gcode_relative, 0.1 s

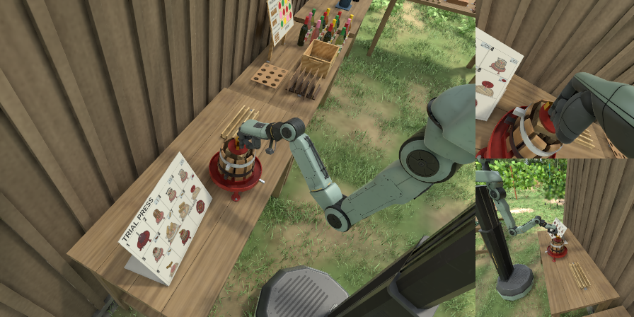R 634 30 278, 25 5 -97, 95 19 26, 0, tips 27 53 96, 23 57 149, 8 52 90, -13 49 80. Base. Camera 84 668 1158, 44 -49 -75, -68 -73 8

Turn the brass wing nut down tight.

G91 G1 X2.1 Y2.0 Z0.0
M100 (index) -1.1 0.2 0.0
